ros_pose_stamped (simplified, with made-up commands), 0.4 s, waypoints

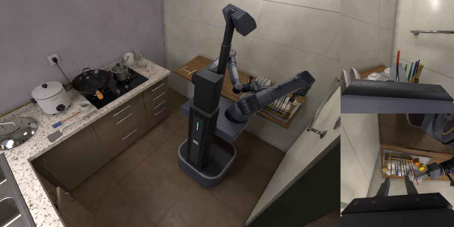R 189 -372 1048, 53 13 -84, -24 97 0, 40. L 335 -220 942, 65 -76 4, -76 -65 3, 4. Base. Camera -914 -439 1782, 49 50 -72, 69 -73 -3
right_pose: {position: {x: 0.1892, y: -0.3719, z: 1.0477}, orientation: {x: -0.115, y: 0.952, z: 0.033, w: 0.283}}
right_gripper: {position: 0.0399}
left_pose: {position: {x: 0.3348, y: -0.2205, z: 0.9417}, orientation: {x: 0.634, y: -0.280, z: 0.649, w: 0.314}}
left_gripper: {position: 0.0038}
base: {forward: 0.0000, left: 0.0000, turn_left: 0.000}

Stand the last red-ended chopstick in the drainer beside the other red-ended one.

right_pose: {position: {x: 0.1892, y: -0.3719, z: 1.0477}, orientation: {x: -0.115, y: 0.952, z: 0.032, w: 0.283}}
left_pose: {position: {x: 0.3348, y: -0.2204, z: 0.9314}, orientation: {x: 0.634, y: -0.280, z: 0.648, w: 0.315}}
left_gripper: {position: 0.0000}
base: {forward: -0.0002, left: 0.0001, turn_left: 0.000}
